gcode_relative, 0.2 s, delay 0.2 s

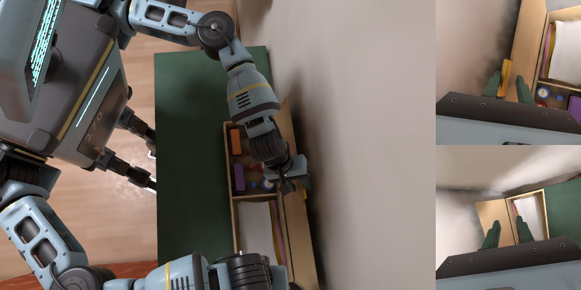R 694 -255 300, 42 -5 -90, -84 -39 -37, 35. L 708 3 253, 67 -16 -73, -73 -33 -60, 34. Base. Camera 517 -168 1039, -9 25 -96, 94 35 0

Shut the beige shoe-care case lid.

T2 G91 G1 X-18.2 Y-7.6 Z-0.1 A0.3 B-1.1 C-0.1 S27.6
